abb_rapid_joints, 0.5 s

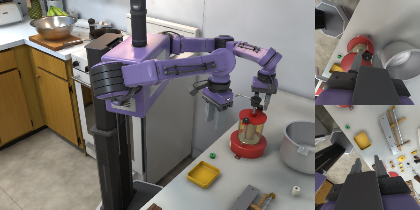R joints 154 55 43 117 90 104 144, 419 -247 1100, 0 0 -100, 76 -65 0, 41. L joints 89 23 101 79 -50 -124 -165, 559 80 1005, 0 0 -100, 99 11 0, 33. Torso joints 744. Base. Camera 528 -1101 1662, -29 81 -51, 94 34 0
T_ROB_R: MoveAbsJ [154.1,55.3,43.4,116.9,90.2,104.2,144.0], vmax, fine, tool0;
T_ROB_R: g_MoveTo 40.6;
T_ROB_L: MoveAbsJ [88.7,23.4,100.7,79.3,-49.9,-124.0,-164.8], vmax, fine, tool0;
T_ROB_L: g_MoveTo 32.5;
Set_torso [743.7];
Set_base [0.0,0.0,0.0];

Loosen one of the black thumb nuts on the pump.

T_ROB_L: MoveAbsJ [95.1,23.9,91.7,79.3,-47.4,-116.2,-125.9], vmax, fine, tool0;
T_ROB_L: g_MoveTo 0.0;
